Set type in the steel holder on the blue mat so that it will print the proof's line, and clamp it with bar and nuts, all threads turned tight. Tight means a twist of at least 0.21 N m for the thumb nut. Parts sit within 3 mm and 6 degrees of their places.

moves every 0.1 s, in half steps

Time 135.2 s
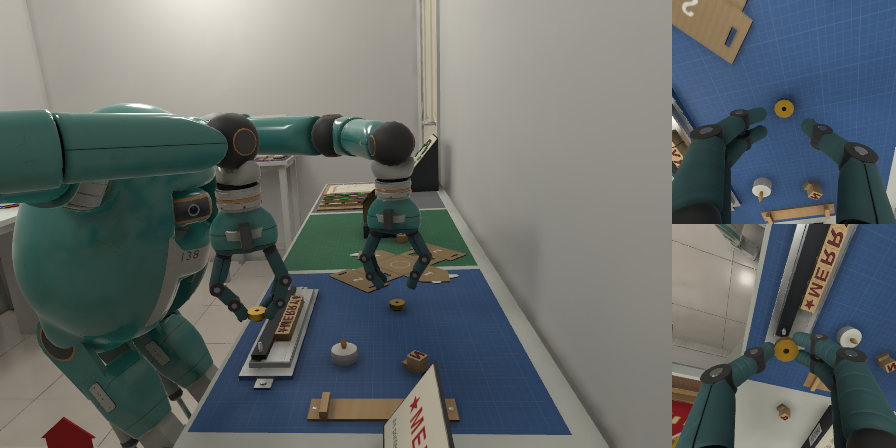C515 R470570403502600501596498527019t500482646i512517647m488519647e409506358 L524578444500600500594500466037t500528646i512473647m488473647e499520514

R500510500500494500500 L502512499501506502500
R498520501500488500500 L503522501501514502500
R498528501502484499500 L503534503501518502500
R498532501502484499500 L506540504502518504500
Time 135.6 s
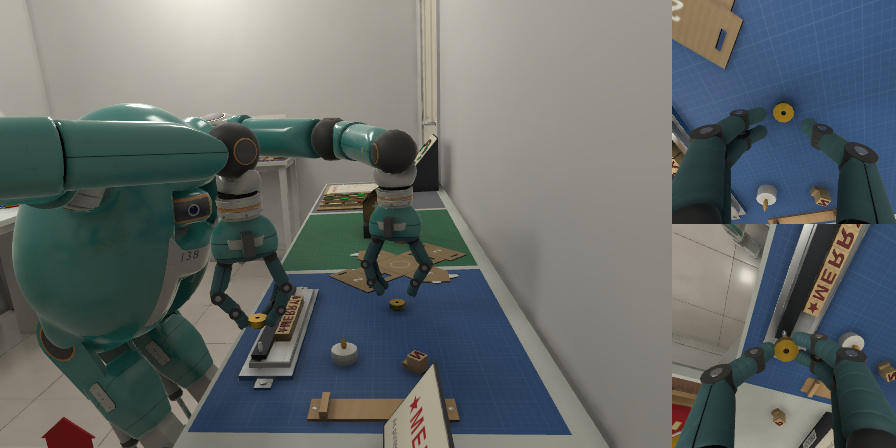C515 R470574403502600501594498534019t500482646i512517647m488519647e409507358 L525583445499600500591501458037t500528646i512473647m488473647e498522514

R499530498500488500500 L503536503501512502500
R500524500 L500526500
R500516500 L500514500
R500512500
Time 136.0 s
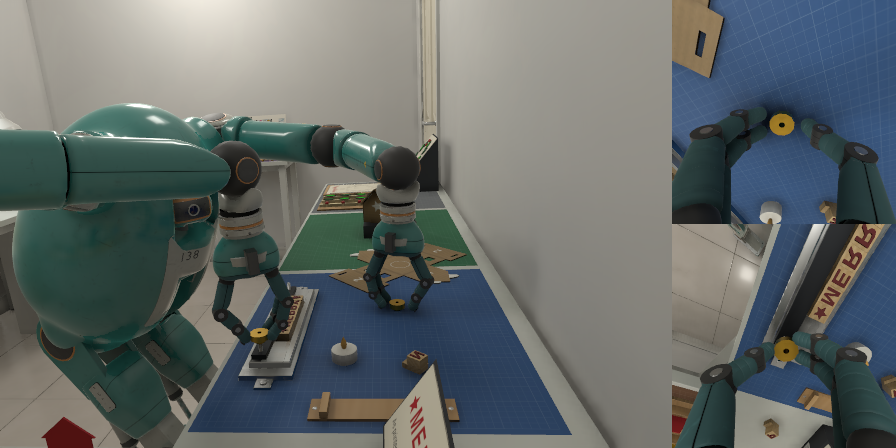C515 R470579403502600501592498539019t500482646i512517647m488519647e410509357 L525589445498600501588502453037t500528646i512473647m488473647e498525513

R500510500
R500510500e500496500
R500508500
R500506500
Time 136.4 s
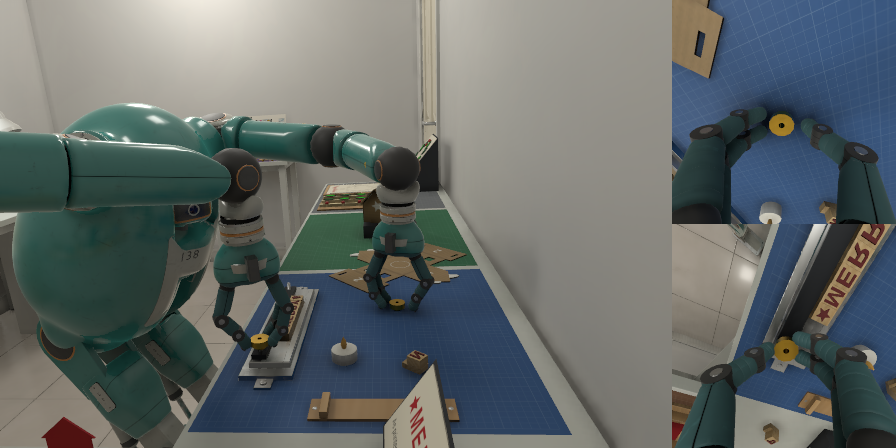C515 R470581403502600501592498539019t500482646i512517647m488518647e410509357 L525589445498600501588502453037t500528646i512473647m488473647e498525513

hold
hold
Ri500495498 Lt500495500i500504500m500505500
Lt500494500i500505500m500506500
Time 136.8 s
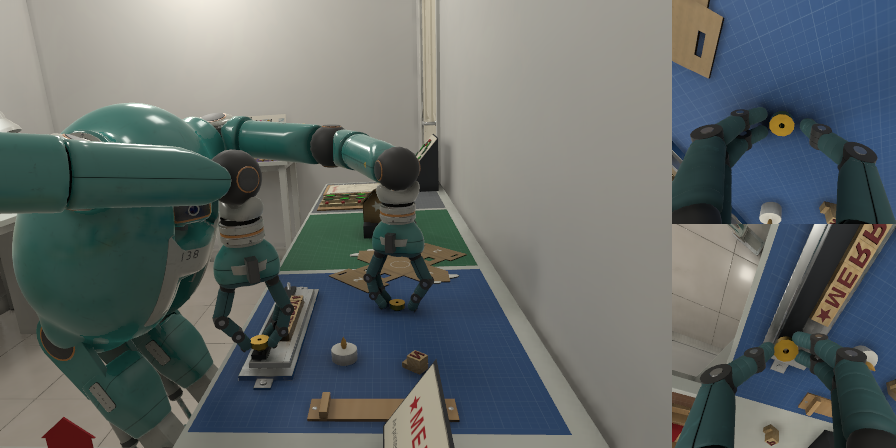C515 R470581403502600501592498539019t500482646i512517646m488518647e410509357 L525589445498600501588502453033t500525646i512475647m488476647e498525513

Lt500494500i500505500m500506500
Lt500494500i500505500m500506500
Lt500494500i500505500m500506500
Lt500494500i500505500m500506500
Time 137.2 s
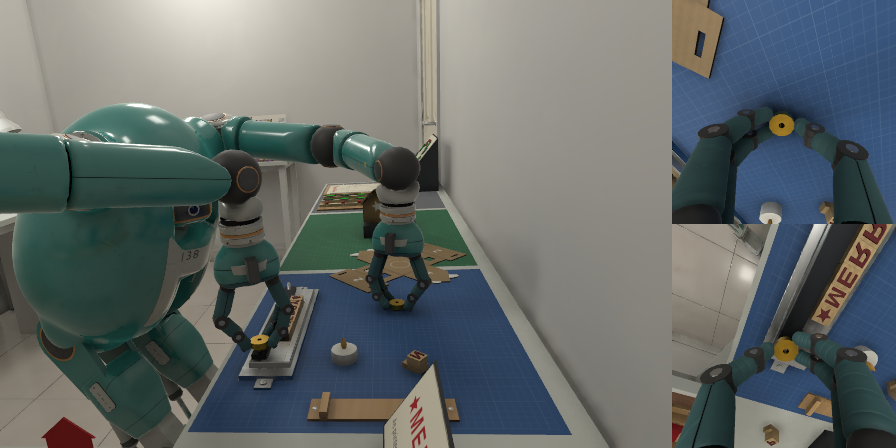C515 R470581403502600501592498539019t500482646i512517646m488518647e410509357 L525589445498600501588502453022t500519646i512480647m488481647e498525513

Lt500500499i500505500m500501499
Lt500496498i500502499m500504498
Lt500491496i500504498m500507497
Lt500487495i500507497m500510497
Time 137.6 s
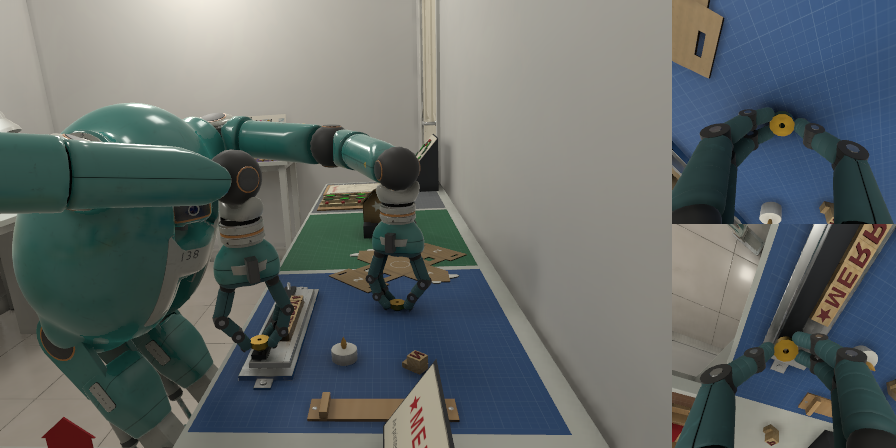C515 R470581403502600501592498539019t500482646i512517646m488518647e410509357 L525589445498600501588502453019t500518645i512481647m488482647e498525513

R500502500502508499500 L500496500i500508497
R500502500502550499500 L500482500t500488496
R501500502500590500500 L498466501497496497500
R503500501500602500500t500510496i500494498m500490497 L491450504487486490500
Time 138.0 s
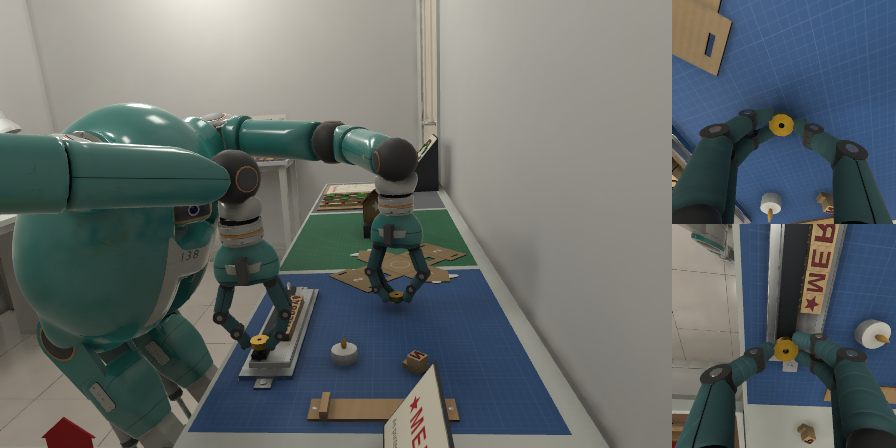C515 R470581404503600501600497497019t500482646i512517646m488518647e410509357 L525584445500600499589500455019t500518645i512482646m488482647e498523514

R503500501500596500500t500508497i500496498m500492497 L483440507478478483500
R503500501500592500500t500509497m500491497 L469440513473470481500
R503500501500588500500i500496499m500492497e508498503 L447454519470462484500
R503500501500586500500 L432464524467458488500
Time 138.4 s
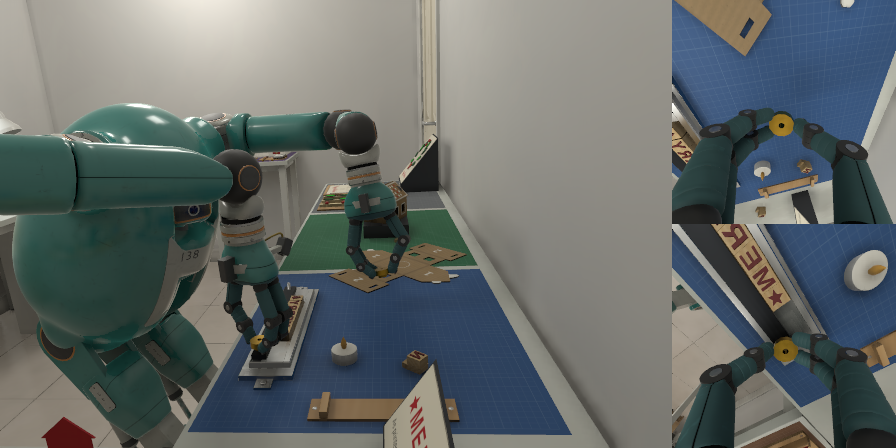C515 R470582404503600499576497435019t500481646i512517646m488518647e411510357 L517572448516597480596480480019t500518645i512482646m488482647e505518531

R503500501500594500500m500492498 L415476529471450497500
R504500500500606500500 L399488533477440512500
R504500498500616500500 L391498534494434526500
R504500498500618500500e510498502 L390500532511434537500e499506487
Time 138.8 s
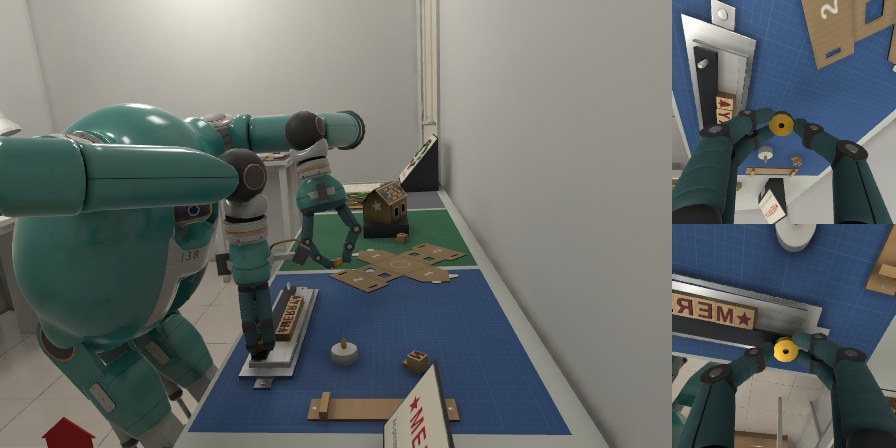C515 R471581404501600497519497402019t500482646i512517646m488518647e413511358 L498570453519595475597486520019t500518645i512481646m488482647e506519540

R504502498502618499500 L397498527522442538500e492494454
R504500498502618499500 L409500525529454533500
R503500497500618500500m500490496 L430500518527468523500
R503500497500618500500t500509497i500494498m500489496 L453498513519480514500
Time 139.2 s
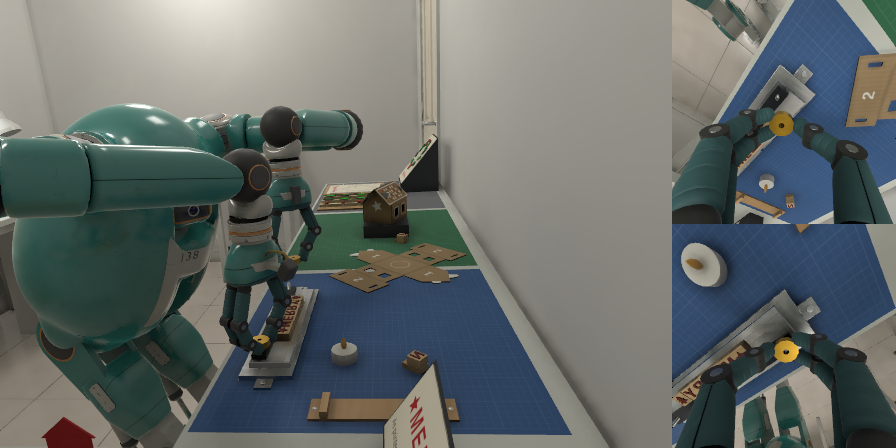C515 R471582403499600497437497422019t500482645i512517646m488519647e414511358 L479570459502600495586501551019t500518645i512481646m488482647e505519531

R503500497500618500500t500510497e502498499 L473500507
R501500497500618500500t500511496i500493498m500488496
R500500496500618500500 L498500501501500502500
R500500496500620500500m500487496
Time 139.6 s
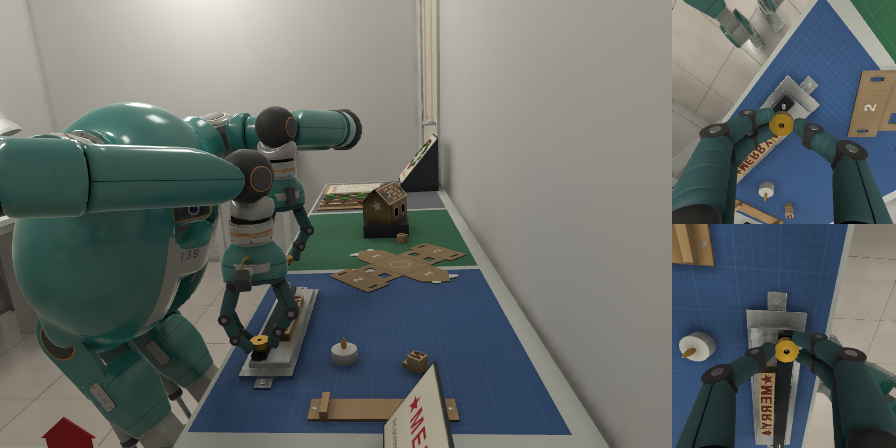C515 R471582403497600499400497509018t500483645i512517646m488519647e414511358 L475570460498600499583502555019t500518645i512481646m488482647e504518529

R499500498500620500500e494492500 Le500498500
R499500498500618500500 L502500499
R499500498500618500500
R499500498502620499500
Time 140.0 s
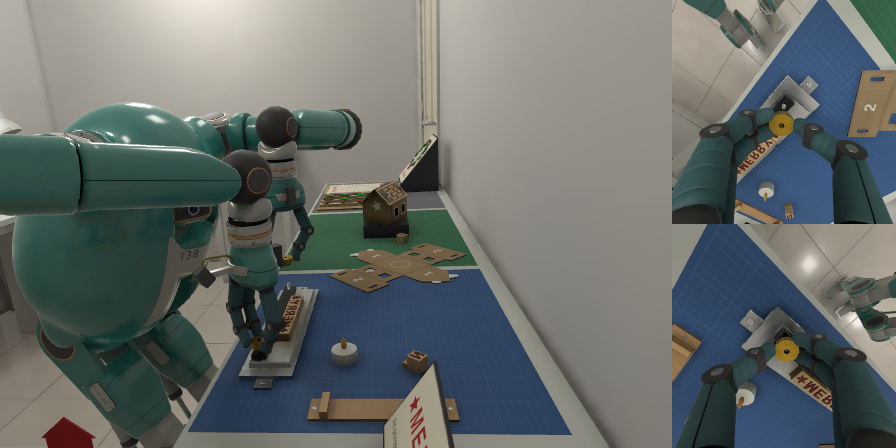C515 R470582402497600501434497575018t500483645i512517646m488519647e413510358 L475570460498600499584502555019t500518645i512481646m488482647e504518529

R498500501500618500500
R498500501500620500500
R498500501500618500500e488492498
R500500500500618500500
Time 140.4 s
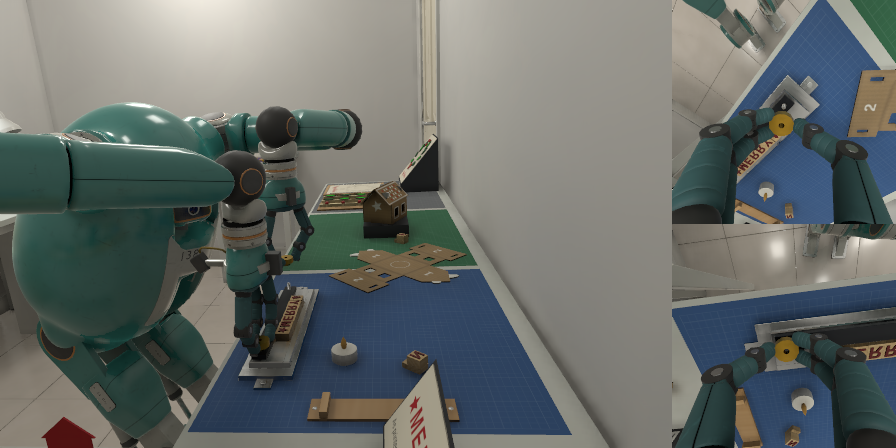C515 R470582403499600503515497599018t500483645i512517646m488519647e411509357 L475570460498600499584502555019t500518645i512481646m488482647e504518529

R501500502500588500500
R502500499499542498500
R502500499
hold
